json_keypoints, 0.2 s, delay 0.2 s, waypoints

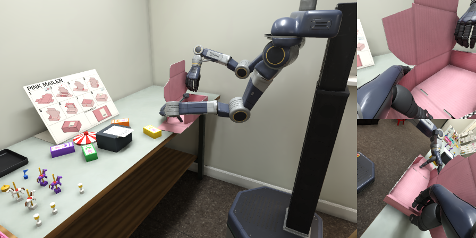R 590 -150 896, 1 -14 -99, -6 99 -14, 16, tips 15 32 124, 21 62 125, 4 62 125, -12 63 121, -28 65 109. L 602 114 809, 3 -64 -77, -91 30 -28, 96, tips 19 11 123, 21 -111 121, 4 -99 126, -12 -101 121, -27 -96 106. Base. Camera -23 1152 1324, 45 -79 -41, -87 -49 -2
{"right": {"points": [589.4, -133.4, 1014.5, 591.5, -167.8, 898.2, 589.4, -132.5, 893.2], "thumb": [14.7, 31.7, 124.4], "index": [20.9, 62.2, 125.4], "middle": [4.0, 62.5, 125.3], "ring": [-12.4, 63.1, 121.4], "little": [-27.5, 65.3, 109.3]}, "left": {"points": [598.8, 190.9, 901.7, 549.1, 131.4, 793.3, 655.1, 97.0, 825.7], "thumb": [19.3, 11.3, 123.4], "index": [20.5, -111.3, 121.2], "middle": [3.8, -99.3, 125.5], "ring": [-12.0, -100.7, 121.2], "little": [-26.9, -96.3, 106.3]}, "base": [0.0, 0.0, 0.000]}

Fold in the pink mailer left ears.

{"right": {"points": [589.6, -133.7, 1014.1, 593.9, -197.6, 901.6, 588.1, -101.4, 888.7], "thumb": [14.7, -3.4, 124.6], "index": [20.9, 96.4, 125.6], "middle": [4.0, 92.1, 126.3], "ring": [-12.4, 95.6, 121.6], "little": [-28.0, 96.5, 106.7]}, "left": {"points": [596.2, 189.1, 895.3, 548.9, 128.7, 786.5, 653.7, 95.5, 820.3], "thumb": [15.0, 8.7, 124.3], "index": [20.6, -110.8, 121.5], "middle": [3.8, -98.0, 125.1], "ring": [-12.0, -101.6, 121.6], "little": [-27.9, -100.4, 104.1]}, "base": [-0.1, 0.0, 0.000]}
